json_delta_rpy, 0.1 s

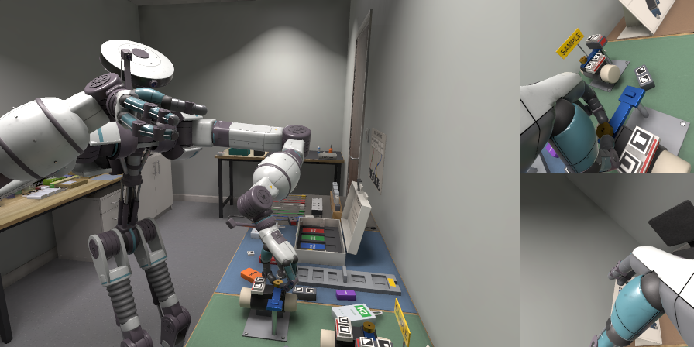R 669 -310 594, 87 46 -18, 44 -89 -13, 119, tips 21 -14 152, 30 130 154, 6 130 155. L 678 2 100, 0 2 -100, -99 11 0, 9, tips 24 -36 133, 27 -76 135, 9 -54 85. Base. Camera 1140 -712 626, -58 78 -22, 80 60 0

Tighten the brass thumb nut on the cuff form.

{"left": {"position": {"x": 0.3, "y": -0.5, "z": -0.1}, "rotation": {"roll": 0.1, "pitch": 0.0, "yaw": -9.0}, "grip": 0.00, "middle": {"middle_x": 0.0, "middle_y": 0.2, "middle_z": -1.4}}}
